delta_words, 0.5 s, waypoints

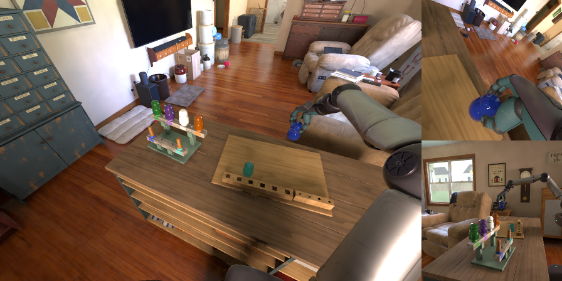R 387 462 577, 1 100 0, -20 0 98, 40, tips 15 20 124, 24 75 126, 7 75 125, -10 43 56, -22 42 51. Base. Camera 735, 0 69 72, 100 0 0

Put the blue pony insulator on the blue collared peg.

R left 91 down 19 near 19 ccw 24 tipleft 1 close 15t505530491i498482496m499486495r499499500l501500500 B500500500
